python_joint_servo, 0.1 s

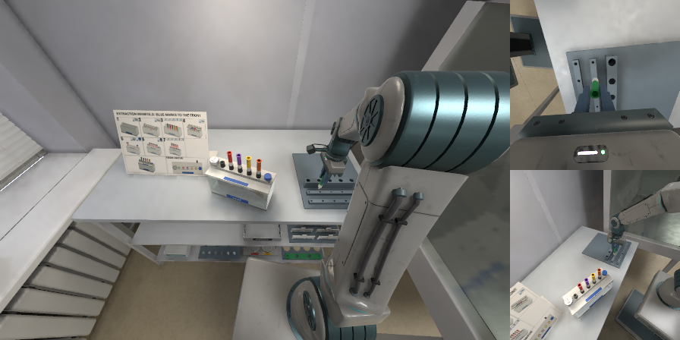R joints -14 14 -21 117 7 50 70, 475 -31 121, 0 0 -100, 98 17 0, 18. Torso joints 481. Base. Camera 1 163 641, 67 12 -74, 17 -98 0
arm.servo_j([-0.241, 0.248, -0.359, 2.041, 0.116, 0.871, 1.214])
arm.gripper.move(0.018)
torso.move(0.481)
base.move(0.000, 0.000, 0.000)

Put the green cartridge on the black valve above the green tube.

arm.servo_j([-0.350, 0.205, -0.338, 1.994, 0.076, 0.952, 1.415])
arm.gripper.move(0.000)
